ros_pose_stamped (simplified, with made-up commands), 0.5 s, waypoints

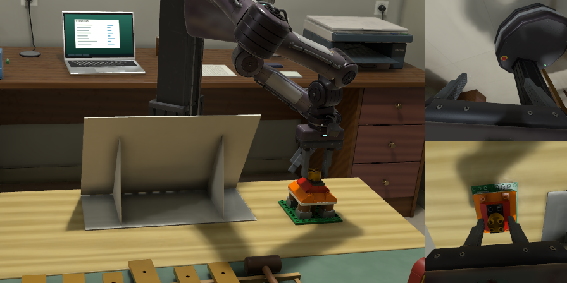R 363 -196 854, 0 0 -100, -81 -59 0, 44. L 185 349 643, -46 -19 -87, 21 -97 10, 110. Base. Camera 642 -1711 1472, -33 88 -34, 93 37 6
right_pose: {position: {x: 0.3629, y: -0.1962, z: 0.8541}, orientation: {x: 0.891, y: -0.454, z: 0.000, w: 0.002}}
right_gripper: {position: 0.0441}
left_pose: {position: {x: 0.1847, y: 0.3495, z: 0.6431}, orientation: {x: 0.962, y: 0.087, z: -0.247, w: 0.076}}
left_gripper: {position: 0.1100}
base: {forward: 0.0000, left: 0.0000, turn_left: 0.000}

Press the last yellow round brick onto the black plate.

right_pose: {position: {x: 0.3602, y: -0.1902, z: 0.8849}, orientation: {x: 0.891, y: -0.455, z: -0.001, w: 0.003}}
left_pose: {position: {x: 0.1849, y: 0.3496, z: 0.6428}, orientation: {x: 0.962, y: 0.087, z: -0.247, w: 0.076}}
base: {forward: 0.0000, left: 0.0001, turn_left: 0.000}
